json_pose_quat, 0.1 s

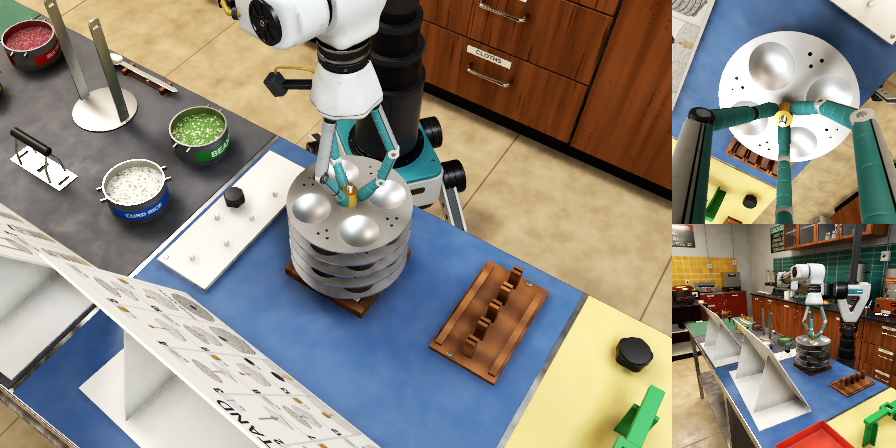R 642 -301 167, 12 1 -99, -63 77 -7, 15, tips 0 -13 199, 13 7 199, -12 7 199. Base. Camera 1222 -485 879, -59 17 -79, 28 96 0
{"arm": {"position": [0.642, -0.301, 0.167], "rotation": [0.058, -0.338, 0.939, -0.015], "gripper": 0.015, "thumb": [0.000, -0.013, 0.199], "index": [0.013, 0.007, 0.199], "middle": [-0.012, 0.007, 0.199]}, "base": [0.000, 0.000, 0.000]}

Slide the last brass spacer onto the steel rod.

{"arm": {"position": [0.642, -0.301, 0.166], "rotation": [0.057, -0.338, 0.939, -0.015], "gripper": 0.017, "thumb": [0.000, -0.014, 0.199], "index": [0.014, 0.008, 0.199], "middle": [-0.013, 0.008, 0.199]}}
